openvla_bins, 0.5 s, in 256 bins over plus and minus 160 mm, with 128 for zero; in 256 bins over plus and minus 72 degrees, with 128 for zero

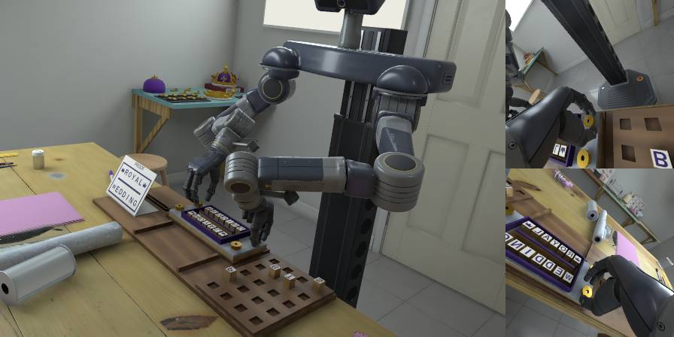R -143 81 1186, -15 95 27, -74 7 -66, 27, tips 16 26 124, 24 67 125, 6 68 125, -10 40 64, -22 40 57. L 15 168 1020, -8 92 37, -36 32 -87, 23, tips 11 -29 123, 23 -61 123, 7 -73 127, -10 -43 56, -22 -42 51. Base. Camera 530, 10 -94 -32

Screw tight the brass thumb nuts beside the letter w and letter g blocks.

129 128 128 128 128 128 71 128 128 128 128 128 128 128 128 128 128 128 128 128 127 129 129 129 128 128 128 128 62 129 129 128 128 126 129 128 128 128 128 128 129 128 128 128 128 128 128
